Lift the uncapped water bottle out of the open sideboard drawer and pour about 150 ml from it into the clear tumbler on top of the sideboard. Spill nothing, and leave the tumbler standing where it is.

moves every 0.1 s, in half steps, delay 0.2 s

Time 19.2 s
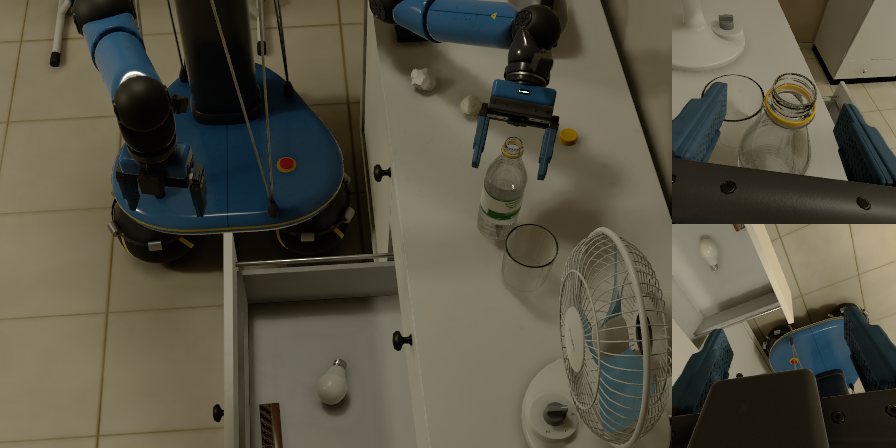C555 R434804471500600500401500513094e407771542 L563792476477537410403499525088e526799582

L498574501
L499564498
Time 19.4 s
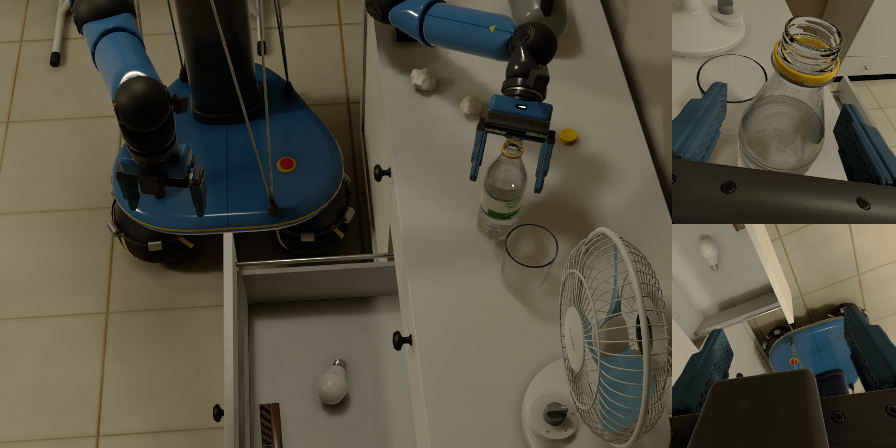C555 R434804471500600500401500513094e407771542 L563801476477537410403500525088e524801584

L499548498
L499528498
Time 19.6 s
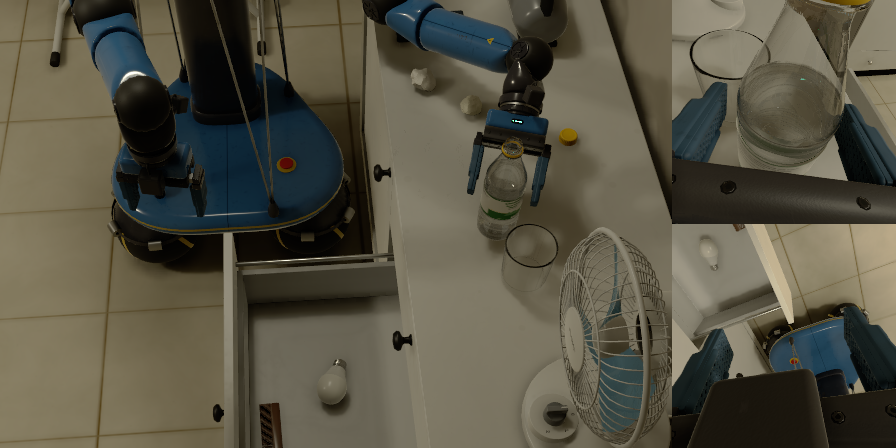C555 R434804471500600500401500513094e407771542 L563809476477537410403500525088e523803585

L500512500
hold
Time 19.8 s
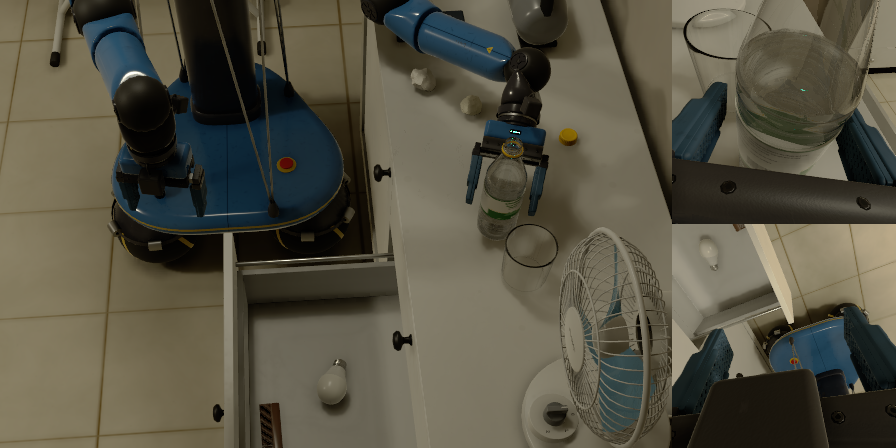C555 R434804471500600500401500513094e407771542 L563814475477538410403500525088e522803586

hold
L500498500500500500460
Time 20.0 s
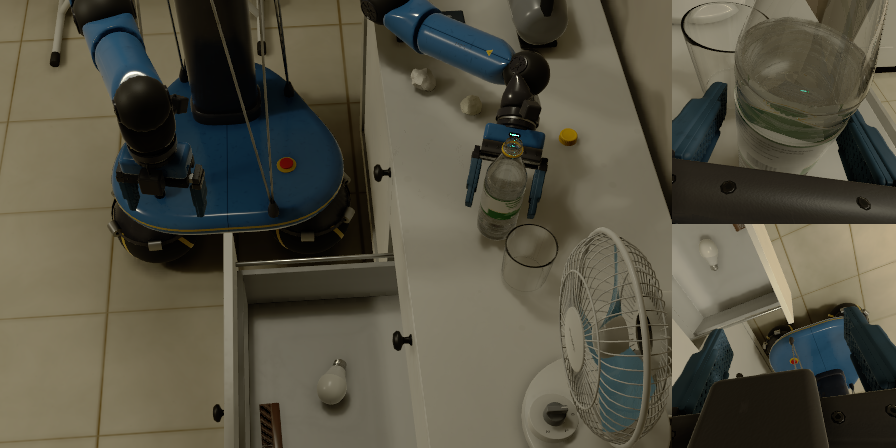C555 R434804471500600500401500513094e407771542 L563815475477538410403500525088e522803586

L500500500500500500460
L500500500500500500460
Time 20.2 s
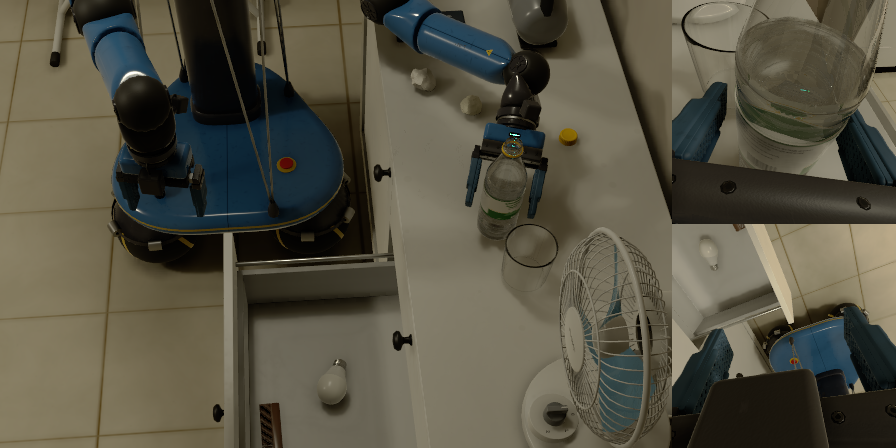C555 R434804471500600500401500513094e407771542 L563815475477538410403500525088e522803586

hold
L498498501500500500460
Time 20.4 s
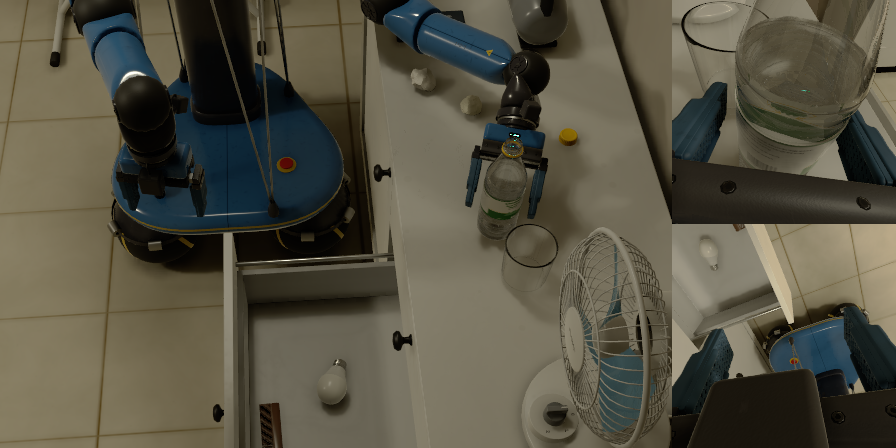C555 R434804471500600500401500513094e407771542 L563815475477538410403500525088e522803586

L498498501500500500460
L500498500500500500490
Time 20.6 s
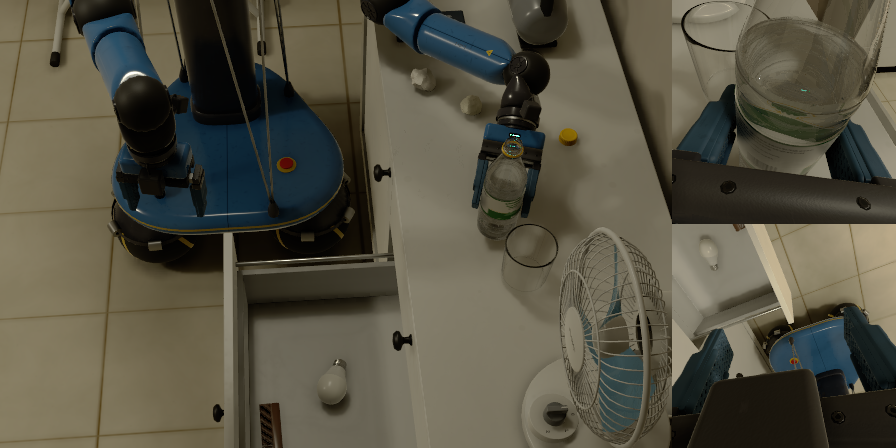C555 R434804471500600500401500513094e407771542 L563815475477538410403500525067e522803586

L500498500500500500490
L500498500500500500490
